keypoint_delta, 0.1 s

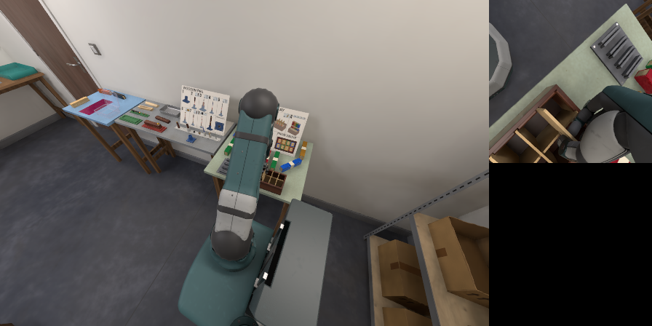R 127 755 564, 59 80 -12, -73 59 35, 0, tips 19 47 119, 18 59 108, 6 43 74. Base. Head -64 50. Camera 855, 0 77 64, 100 0 0

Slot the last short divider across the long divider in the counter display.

R501501502500500496500500495t502507496i500497499m500500500 B500500500
